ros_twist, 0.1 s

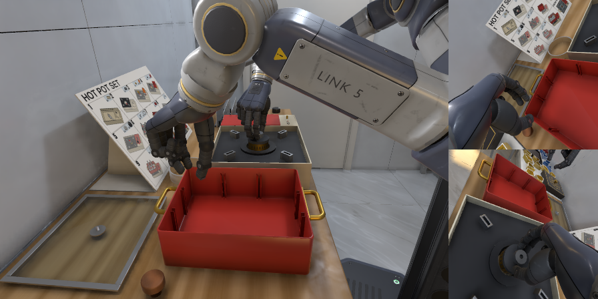R 404 68 110, 1 -2 -100, 7 100 -2, 31, tips 15 24 125, 23 69 125, 6 70 125, -10 40 66, -22 39 59. L 383 431 192, 0 0 -100, -97 26 0, 24, tips 15 -27 124, 24 -66 125, 7 -66 125, -10 -40 66, -21 -39 60. Base. Camera 161 735 399, 42 -80 -43, -89 -45 -5

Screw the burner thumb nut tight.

right_twist: {linear: {x: -0.001, y: 0.003, z: 0.004}, angular: {x: -0.02, y: 0.01, z: 1.90}}
right_gripper: {position: 0.030}
right_thumb: {thumb_x: -0.006, thumb_y: 0.020, thumb_z: 0.009}
right_index: {index_x: 0.000, index_y: 0.000, index_z: 0.000}
right_middle: {middle_x: 0.000, middle_y: -0.010, middle_z: 0.000}
right_ring: {ring_x: 0.000, ring_y: 0.000, ring_z: 0.000}
right_little: {little_x: 0.000, little_y: 0.000, little_z: 0.000}
left_twist: {linear: {x: 0.000, y: 0.000, z: 0.000}, angular: {x: 0.00, y: 0.00, z: 0.00}}
left_gripper: {position: 0.024}
left_thumb: {thumb_x: 0.000, thumb_y: 0.000, thumb_z: 0.000}
left_index: {index_x: 0.000, index_y: 0.000, index_z: 0.000}
left_middle: {middle_x: 0.000, middle_y: 0.000, middle_z: 0.000}
left_ring: {ring_x: 0.000, ring_y: 0.000, ring_z: 0.000}
left_little: {little_x: 0.000, little_y: 0.000, little_z: 0.000}
cmd_vel: {linear: {x: 0.000, y: 0.000}, angular: {z: 0.00}}
